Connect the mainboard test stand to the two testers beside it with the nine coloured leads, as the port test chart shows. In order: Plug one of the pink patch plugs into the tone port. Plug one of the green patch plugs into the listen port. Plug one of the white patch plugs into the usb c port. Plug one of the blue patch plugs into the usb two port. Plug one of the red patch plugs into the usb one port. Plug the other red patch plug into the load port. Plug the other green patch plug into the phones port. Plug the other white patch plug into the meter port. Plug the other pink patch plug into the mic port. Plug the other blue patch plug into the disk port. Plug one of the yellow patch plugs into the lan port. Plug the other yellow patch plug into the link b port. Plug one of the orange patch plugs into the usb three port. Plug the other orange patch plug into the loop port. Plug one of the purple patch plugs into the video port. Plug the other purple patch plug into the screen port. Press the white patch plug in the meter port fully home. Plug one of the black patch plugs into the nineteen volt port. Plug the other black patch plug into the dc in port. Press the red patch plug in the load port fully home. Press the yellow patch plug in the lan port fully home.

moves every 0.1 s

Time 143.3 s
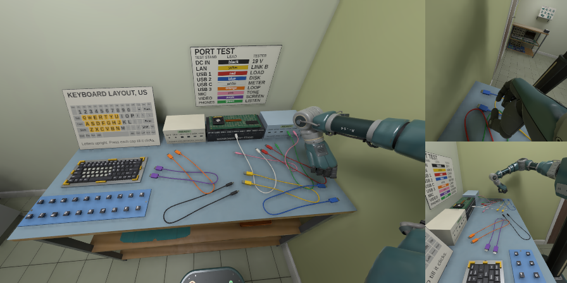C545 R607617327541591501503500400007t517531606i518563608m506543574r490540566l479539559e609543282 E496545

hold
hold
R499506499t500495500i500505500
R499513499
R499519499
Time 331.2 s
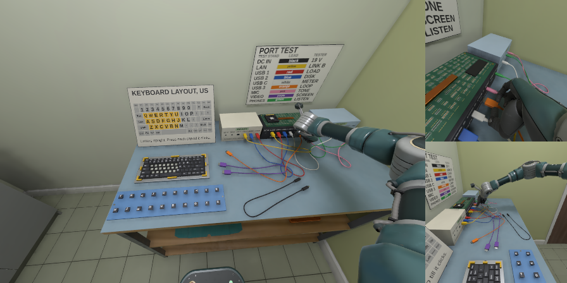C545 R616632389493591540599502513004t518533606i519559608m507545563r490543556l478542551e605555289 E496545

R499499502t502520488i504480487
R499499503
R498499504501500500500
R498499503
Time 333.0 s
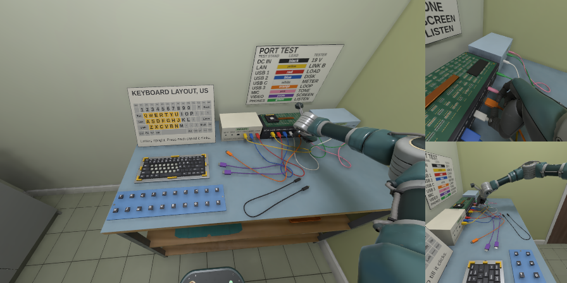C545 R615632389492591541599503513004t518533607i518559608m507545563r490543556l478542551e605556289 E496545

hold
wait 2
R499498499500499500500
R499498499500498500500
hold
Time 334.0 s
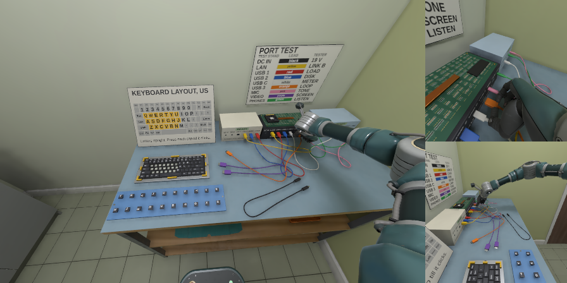C545 R615632390491591541599504515004t518533607i518559608m507545563r490543556l478542551e605555289 E496545

R499499502
R499499503
hold
hold
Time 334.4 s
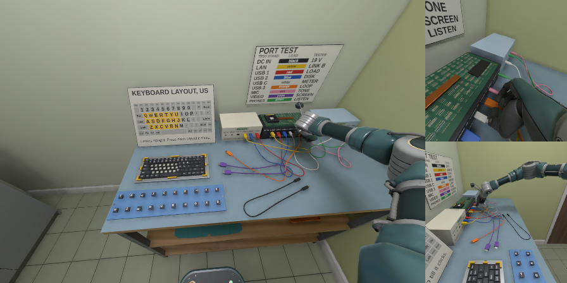C545 R616632391490591540599504516004t518533607i518559608m507545563r490543556l478542551e604556290 E496545

hold
R498498501500500503500
R498498501500500504500
R498499501500500498500
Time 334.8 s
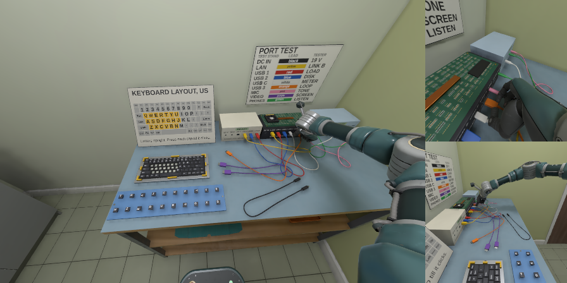C545 R615632391488591540599507515004t518533607i518559608m507545563r490543556l478542551e605556290 E496545

R498499501501500493500
R498499501500500498500
R498498502500500506500
R498498502500500505500
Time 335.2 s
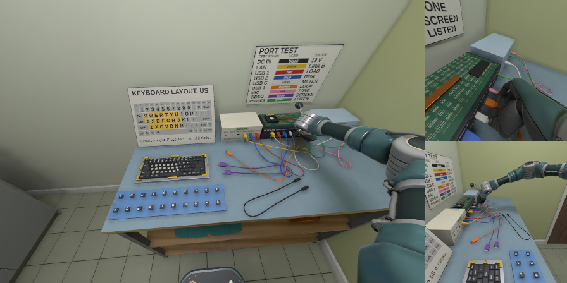C545 R616632391489591540599505515004t518533607i518559608m507545563r490543556l478542551e604556291 E496545

R498499502501499499500
R497499502500499497500
hold
hold
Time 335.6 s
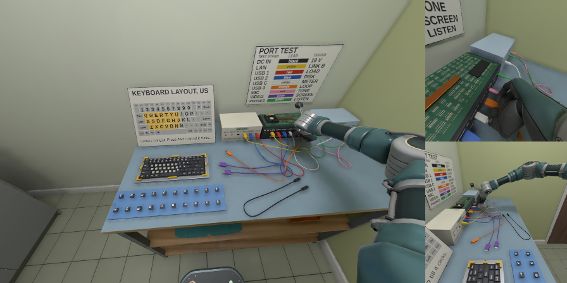C545 R616632391491591540599504515004t518533607i518559609m507545563r490543556l478542551e604556291 E496545

R497499503501501500500t502521487i505479486
R496498504501502501500t502522487
R496498505500502501500
R495498506500502502500i505478485
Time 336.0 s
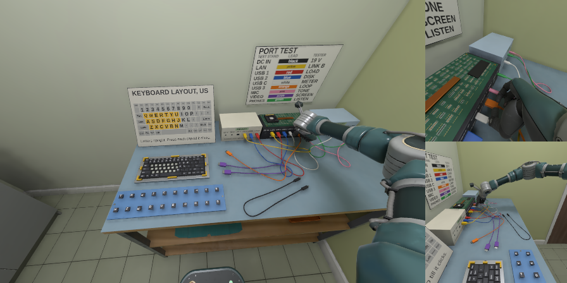C545 R615632392491591540599504512004t517533607i518559609m507545563r490543556l478542551e603556292 E496545

R495499506500501504500
R496499507500500505500
R496499507500500499500
R495499507501499493500
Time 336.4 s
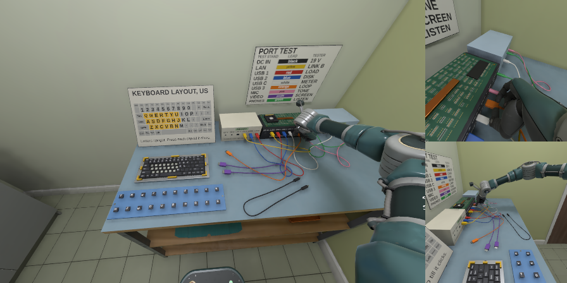C545 R616631393490591540599506509004t516533607i518559609m507545563r490543556l478542551e602557294 E496545

R494500508501499499500
R494499508500499507500
R495500507500499506500
R494501507500499499500
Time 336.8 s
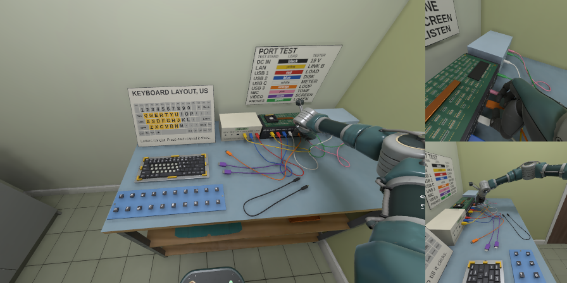C545 R615631393490591540599508508004t515533607i518559609m507545563r490543556l478542551e602557294 E496545

hold
hold
R494500507
hold
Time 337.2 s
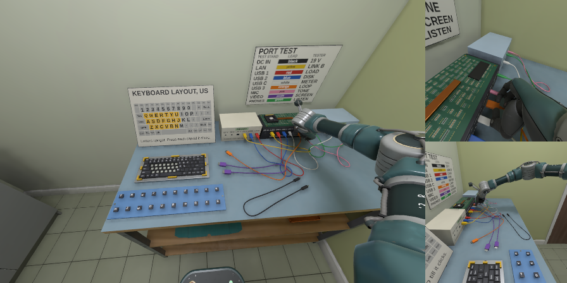C545 R616631394492591540600505508004t515533607i518559609m507545563r490543556l478542551e601557295 E496545

hold
R494501507500499504500
R494501507500499505500
R493502507501499499500
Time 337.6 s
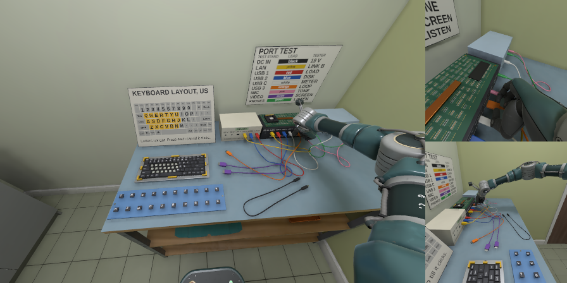C545 R616631394490591540599508508004t514533607i518559609m507545563r490543556l478542551e601557295 E496545

R493503506501499493500e492500509
R493503505500499499500e494500507
R494502505500499507500
R495502504500499503500
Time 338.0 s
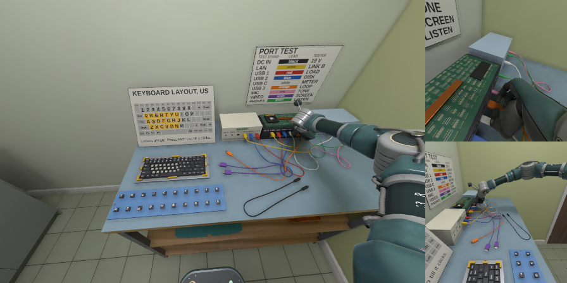C545 R615632394491591541600506507004t515533607i518559609m507545563r490543556l478542551e601557295 E496545

R494503504501499494500
R494503505500499496500
R495502505500499503500
hold
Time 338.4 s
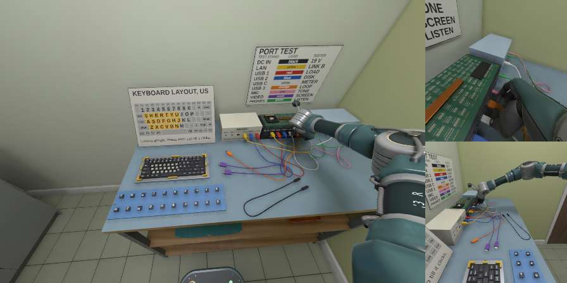C545 R615632394494591541600503507004t516533607i518559609m507545563r490543556l478542551e600557296 E496545

hold
hold
R497501500500498501500t502512494i502488494
R499499497500497501500t500499500i500499500
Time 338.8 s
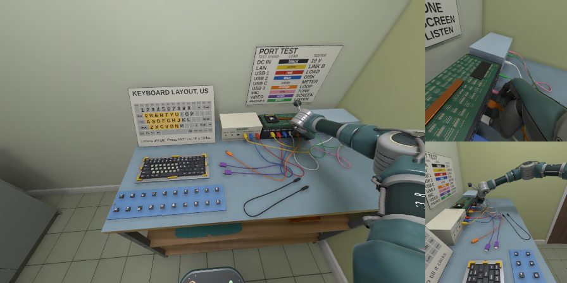C545 R615632394493591541600504509004t516533607i518559609m507545563r490543556l478542551e600557295 E496545

R499499496500497501500i500501500
Rt500498500i500502500
Rt500498500i500503500
hold
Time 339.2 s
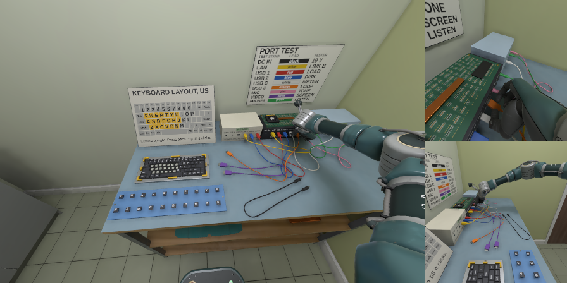C545 R615632393491591541599505511007t516530607i518560609m507545563r490543556l478542551e602556293 E496545

R500500494503503500500t500501500
R500501489506506500500i499502500
R500502486506507499500
R499503487506506499500
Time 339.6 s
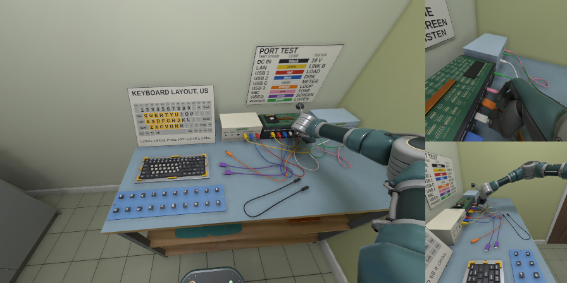C545 R615632389495588547600504504007t516531607i518562609m507545563r490543556l478542551e604556290 E496545

R498506492504504499500
R499508496502502500500i500501500m500500501r500500501l500500501
R499506499t501500500m500499506r500498504l500498504
Rt501501499m500498507r500499503l501497504
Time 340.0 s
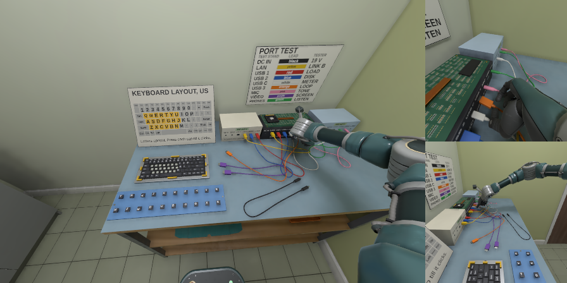C545 R615635388497586550600503501007t516531607i518563608m507544565r490542557l478541552e605557289 E496545

Rt501501499i500500499m500499507r500498506l501499503
Rt501501499m500500506r500500504
Rr500500504l500500502
Rr500500502
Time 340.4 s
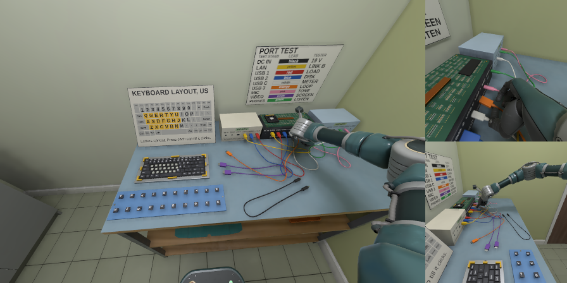C545 R615635388497586550600503501006t517532606i518562607m507543573r490541563l478540555e605557290 E496545

Rt501502500i500498501r500499503l501499504
R498500499t500504500i500496500
Rt500504500i500495500
Rl500500501
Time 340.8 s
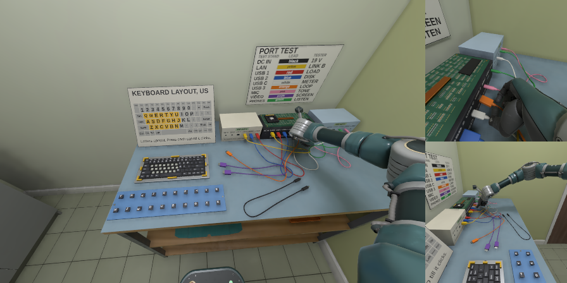C545 R615635388497587550600503501001t517535606i518558608m507543574r490540566l479539559e605557290 E496545

R498499499t500502500i500498500
Rt500498500
Rt501502498i501495498m500500499r500500499l500500499
R501497499500499500500t500501500i500499500m500500501r499500500l501500500
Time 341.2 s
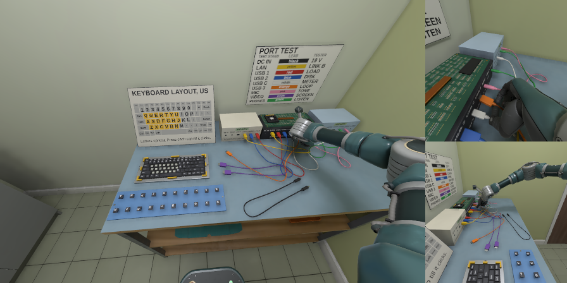C545 R615635388497587550600503501000t518536605i519555607m507543573r490540566l479539559e605557290 E496545

R502495500500499499500t500502499i500498499m500500501r500500499
R501495501t501506498i501495498m500500498r500500497l500501498
R500497502t500499500i500500501m499501500r500500501l500501500
R499498503500501500500t500500501i500503501r500500501l500500501
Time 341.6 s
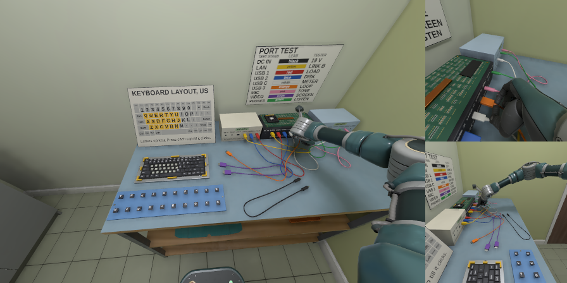C545 R616634389497587550600503502000t517537605i519554607m506544573r490540565l479540559e605557290 E496545

R498498504500502500500t500500502i499504502m500500502
R497498505501502500500i499504501
R496498506501502500500i499503501
R496498507
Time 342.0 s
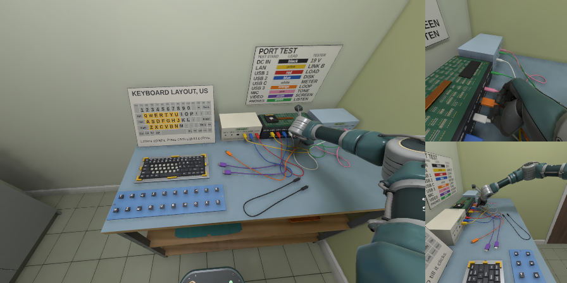C545 R615634390498587550600503499000t516539606i518557607m506543574r490540566l479539560e603557292 E496545

R496497508500501500500
Rt503498501
R496497507t504497502
Ri500500501
